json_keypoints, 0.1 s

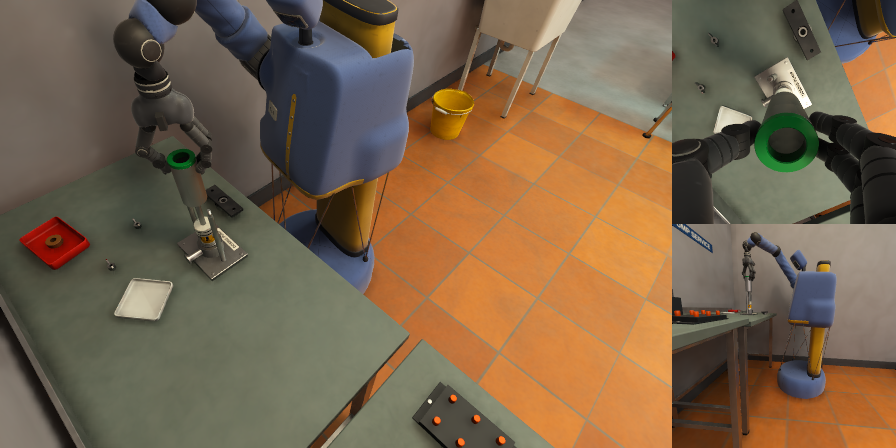R 536 214 1123, -1 0 -100, -91 41 1, 48, tips 0 -35 176, 15 36 178, -15 37 178. Base. Camera 689 933 1697, -42 -50 -76, -79 61 4
{"arm": {"points": [537.2, 214.0, 1243.4, 566.7, 199.3, 1123.0, 504.5, 227.7, 1123.8], "thumb": [0.0, -34.6, 176.5], "index": [15.2, 35.8, 177.9], "middle": [-15.2, 36.8, 178.1]}, "base": [0.0, 0.0, 0.000]}

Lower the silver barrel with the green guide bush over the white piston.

{"arm": {"points": [537.3, 212.1, 1202.8, 559.9, 201.2, 1082.5, 511.3, 223.3, 1083.2], "thumb": [0.0, -11.9, 169.5], "index": [15.2, 18.7, 173.8], "middle": [-15.2, 18.8, 174.0]}, "base": [0.1, 0.1, 0.000]}
